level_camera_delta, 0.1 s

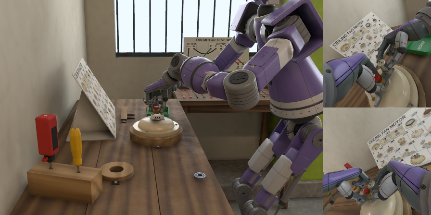R -23 374 1315, -2 37 -93, -100 0 3, 24, tips 15 25 124, 24 64 126, 6 64 125, -10 40 66. L -21 390 1263, -5 100 2, 91 6 -42, 14, tips 15 -23 125, 16 -62 126, 6 -43 74, -10 -40 66. Base. Camera 509, 0 29 96, 100 -1 0

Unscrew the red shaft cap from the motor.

R500500500500500500497t500499500i500499500m500495500r500499500 L500500500500500500486t501483496i502513495m500500497r500500497 B500500500
